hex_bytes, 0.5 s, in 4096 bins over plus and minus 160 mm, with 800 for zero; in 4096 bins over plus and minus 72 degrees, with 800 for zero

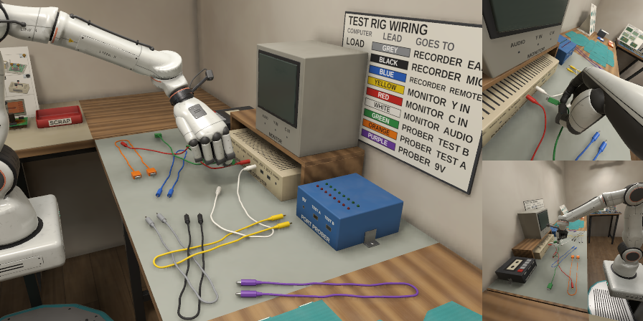R -57 461 1024, 19 97 13, 55 0 -83, 0, tips 25 57 154, 27 77 157, 9 62 97, -14 58 86, -30 57 78. Base. Camera 519, 0 40 92, 100 0 0

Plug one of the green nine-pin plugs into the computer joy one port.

8FBA819A27C282194CFFF800800800800800800800800800800800800800800800800800800
